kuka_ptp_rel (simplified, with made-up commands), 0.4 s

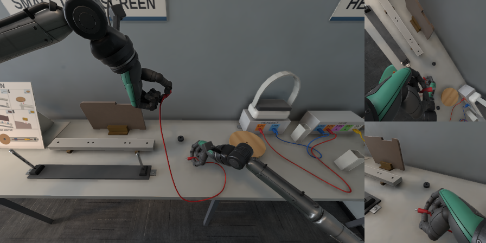R joints 21 39 -39 114 38 -51 51, 459 -38 27, -7 55 -83, 99 12 -1, 0, tips 18 35 106, 19 57 108, 7 43 66, -10 40 59, -21 40 54. L joints 105 49 -77 116 96 -81 160, 464 37 325, 21 -83 -52, -18 -55 81, 0, tips 17 -35 106, 19 -56 108, 7 -44 70, -10 -41 62, -22 -40 56. Torso joints 260. Base. Head 0 35. Camera 135 0 521, 75 0 -66, 0 -100 0

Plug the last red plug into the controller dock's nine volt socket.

R: PTP_REL {A1 0.17, A2 0.11, A3 0.21, A4 0.60, A5 0.10, A6 -0.62, A7 0.29}
R: GRIP(0.0)
R: SET_index({index_x -0.3, index_y 1.1, index_z 0.0})
R: SET_middle({middle_x 0.0, middle_y 1.0, middle_z 1.3})
R: SET_ring({ring_x 0.1, ring_y 1.1, ring_z 0.9})
L: GRIP(0.5)
L: SET_index({index_x -0.5, index_y 1.2, index_z -0.4})
L: SET_middle({middle_x 0.0, middle_y 0.1, middle_z -0.9})
L: SET_ring({ring_x 0.1, ring_y -1.0, ring_z -1.6})
